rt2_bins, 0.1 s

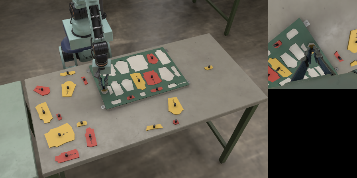R 414 5 48, 0 0 -100, -31 -95 1, 10. Base. Camera 1439 -222 1222, -61 24 -76, 35 93 2

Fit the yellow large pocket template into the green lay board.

0 128 128 127 128 128 127 255 128 128 128
